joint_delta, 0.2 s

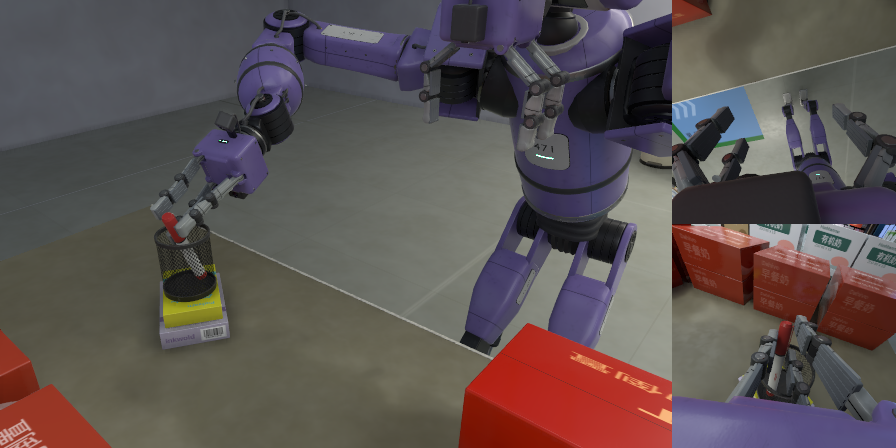R joints 83 98 -62 121 18 -33 -96, 706 -275 181, 91 18 -38, 20 -98 0, 19. L joints 149 69 -84 108 123 -97 73, 484 69 328, 0 0 -100, 0 -100 0, 128. Torso joints 382. Camera 1090 379 530, -66 -60 -44, -67 75 -1

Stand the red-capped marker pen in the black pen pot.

R497500502500493501507510
